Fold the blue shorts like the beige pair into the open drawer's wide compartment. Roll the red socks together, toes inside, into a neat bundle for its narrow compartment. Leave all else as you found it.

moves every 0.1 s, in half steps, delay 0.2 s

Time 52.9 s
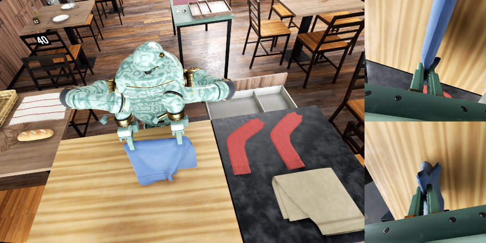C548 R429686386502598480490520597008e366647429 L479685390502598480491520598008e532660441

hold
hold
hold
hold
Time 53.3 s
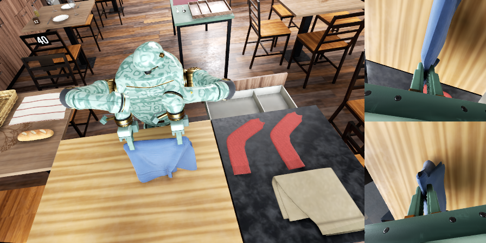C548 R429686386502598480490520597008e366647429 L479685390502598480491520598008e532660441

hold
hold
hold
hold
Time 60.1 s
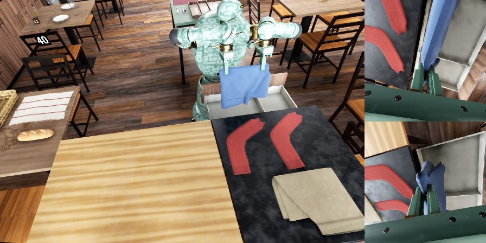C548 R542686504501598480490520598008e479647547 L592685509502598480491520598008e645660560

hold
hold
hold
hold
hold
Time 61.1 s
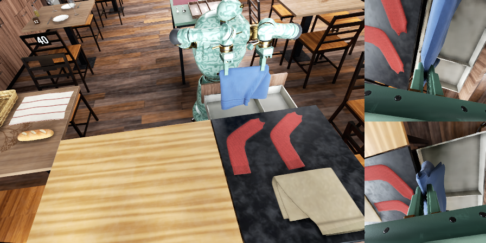C548 R542688503501598480490520598008e479648547 L592687508502598480491520598008e645661559

R500544482 L501544480498500499500
R500548482 L499548479
R499550479 L499552479
R499552479498500499497 L498554481
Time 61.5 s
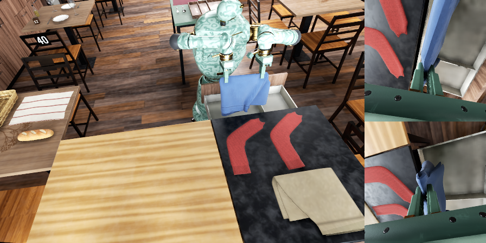C548 R542698499502598480491520597008e478653544 L592697503502598480491520598008e645667556

R498554481 L499554484
R496556485498500499497 L499554484
R498556486 L499556484
R498554486500500500497 L501556485e496548494
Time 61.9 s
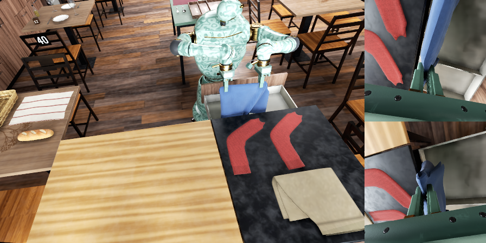C548 R541710494502598479491521597008e478660541 L591710499502598480491520598008e644677554

R500552487500500500497 L500554487
R499552488 L499552488
R498550490 L498548490
R497544492 L499544493
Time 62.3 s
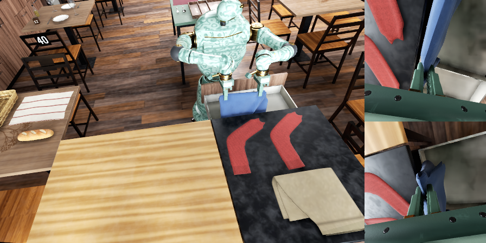C548 R541721491502598480491521597008e478667538 L591721495502598480491520598008e643687553

R499538493 L500540496
R498532495 L499534497
R499518497 L499518497
L500504500
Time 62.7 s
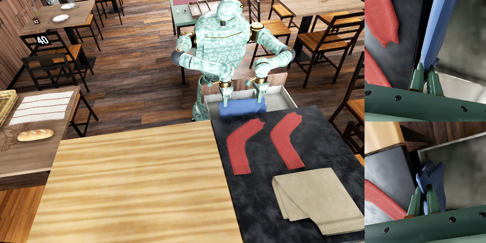C548 R541733488502598479491521597008e478674537 L591733493502598480491520597008e642694552

hold
hold
R499498502
hold
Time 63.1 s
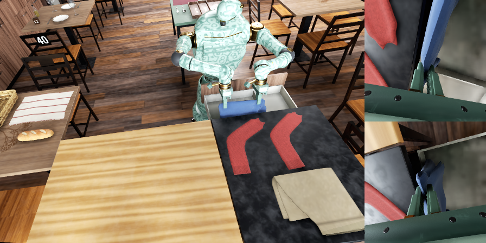C548 R541735488502598479491521597008e478675536 L591734493502598480491521597008e642695552

hold
hold
hold
hold
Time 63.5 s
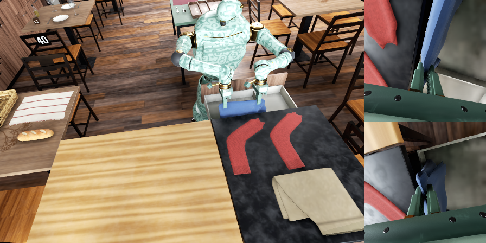C548 R541735488502598479491521597008e478675536 L591734493502598480491520597008e642695552

hold
hold
hold
hold
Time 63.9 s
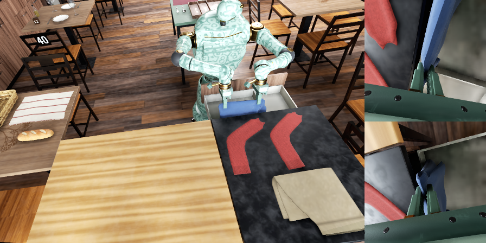C548 R541735488502598479491521597008e478675536 L591734493502598480491521597008e642695552

hold
hold
R502502487 L502502487
R501510476 L503508477498498499500
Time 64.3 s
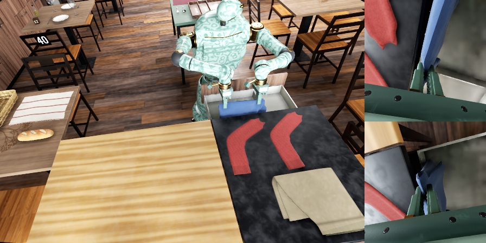C548 R541735488502598479491521597008e478675536 L591734493502598480491521597008e642695552

R499514484 L502514483
R498514499497500501500 L499516497
R496516512 L498516513
R496520521500500500497 L498518521
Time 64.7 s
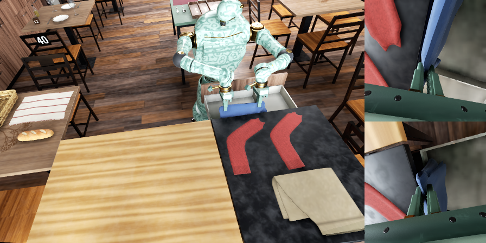C548 R541738485502598479491521597008e480677536 L591737489502598479490521597008e640697552

R496520525500500500497 L496520525
R495518527500500500497 L497520528
R495518527500500500497 L497518528
R496518525497500501497 L496516525498500499500
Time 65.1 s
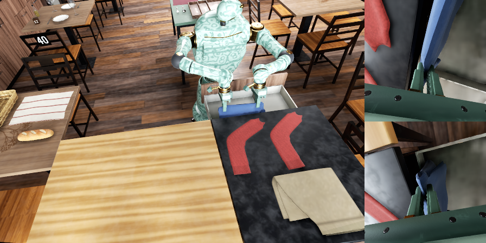C548 R540742489502598479491521597008e478679536 L590742494502598479490521597008e642699553

R495516524497500501497 L497516523
R495516524498500499497 L496516525
R495516524 L495516524498500499500
R495516524500500500497 L497516523
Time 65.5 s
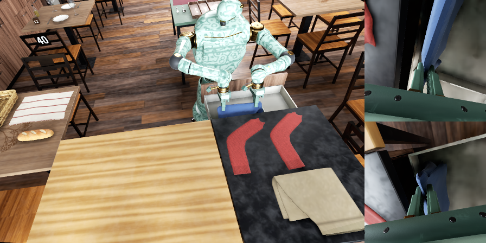C548 R539746494502597478491522597008e475681536 L590746499502598478491522597008e645702555

R495516524 L496516525
R495516524 L495516524
R495516522497500501497 L495516522498500499500
R495518522497500501497 L497518523
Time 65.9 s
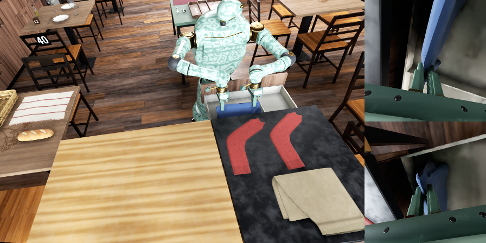C548 R538751500502597478491522597008e472683537 L589750504502597477491523597008e647704556

R495518522498500499497 L497518523
R494518521 L496518521498500499500
R494520521500500500497 L494518521
R494518521499500502500 L496518521
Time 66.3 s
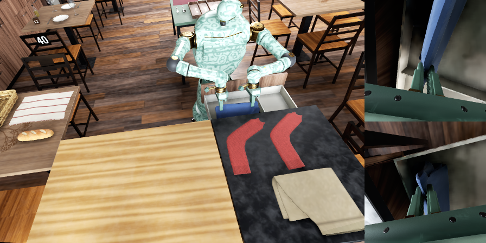C548 R538754504502597476491524597008e470685537 L588754508503597477491523597008e649707558

R494518521497500501497 L496520521
R495518520 L496518521
R498512513500500500497 L498510513498500499500
R498502504500500500497
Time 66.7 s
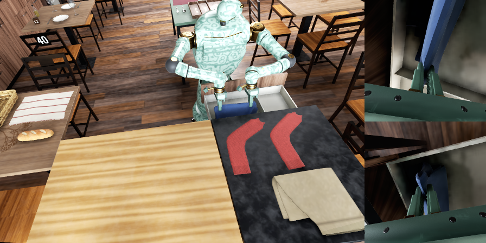C548 R536759509502597475491525597008e468687538 L587759513503597476491524597008e650709559

R500498500500500500497
L499498502
R499498502499500502497
R499498502499500502497
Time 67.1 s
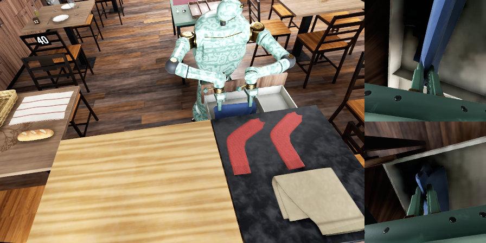C548 R536761510502597476491524597008e468688538 L586760514503597476491525597008e650710560

hold
R500496500498500499497
hold
R501492494500500500497 L503492495
R504484484502500501497 L504484484
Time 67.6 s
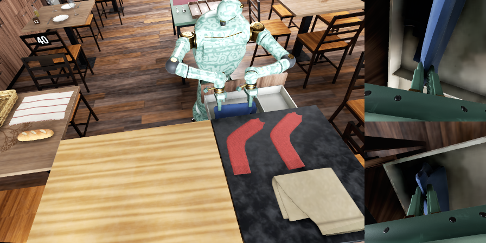C548 R536761510501597476491524597008e468688538 L586760514503597476491524597008e650710560

R505476476 L505478476502500501500e496496496
R507474472 L507476472
R508472470501498498500 L509474469502500501500
R509470469 L510470467
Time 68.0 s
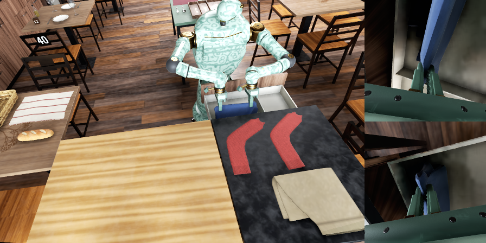C548 R537758506501597476491524597008e469686537 L587757511503597476491524597008e649709559

R510468467502500501500 L510468467
R512468468 L512470468500500500500
R512468468500500500500 L511470470502500501500
R511470470 L510472471
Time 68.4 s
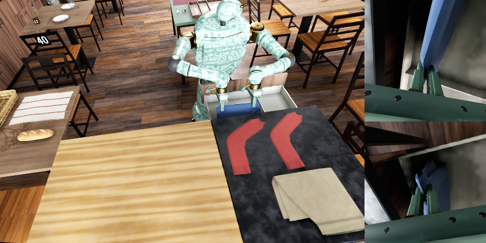C548 R539752499502598478491522597008e473683536 L589751504502597478491523597008e647706557

R509472473500500500500 L509474473500500500500
R509476478 L510478476
R507482486500500500500 L507484486500500500500
hold
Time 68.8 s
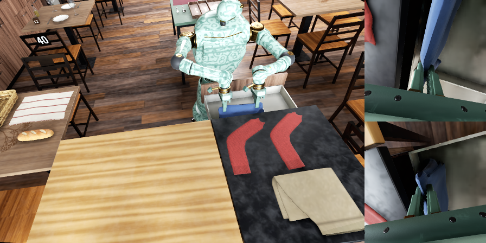C548 R541746492502598479491521597008e477681536 L591746497502598479491521597008e645703555

hold
hold
hold
hold
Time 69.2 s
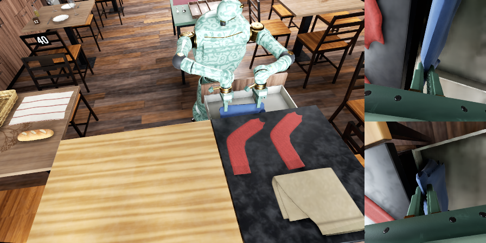C548 R542744490501598479491521597008e479680536 L592744495501598479491521597008e645702554

hold
hold
hold
hold
